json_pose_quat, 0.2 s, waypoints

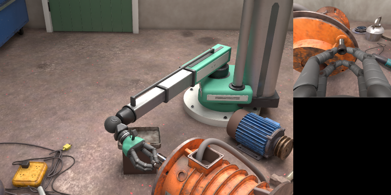R 398 884 265, -69 65 -31, 69 72 -4, 16, tips 19 -16 146, 18 16 146, -18 5 143, -18 -5 143. Camera 349 1907 1184, 6 -86 -51, -100 -6 -1
{"arm": {"position": [0.398, 0.884, 0.265], "rotation": [0.550, -0.315, -0.747, -0.202], "gripper": 0.016, "thumb": [0.019, -0.016, 0.146], "index": [0.018, 0.016, 0.146], "middle": [-0.018, 0.005, 0.143], "ring": [-0.018, -0.005, 0.143]}}

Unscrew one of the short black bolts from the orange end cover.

{"arm": {"position": [0.404, 0.890, 0.267], "rotation": [0.494, -0.140, -0.796, -0.322], "gripper": 0.001, "thumb": [0.018, 0.008, 0.134], "index": [0.018, -0.019, 0.127], "middle": [-0.018, -0.019, 0.127], "ring": [-0.018, 0.018, 0.127]}}
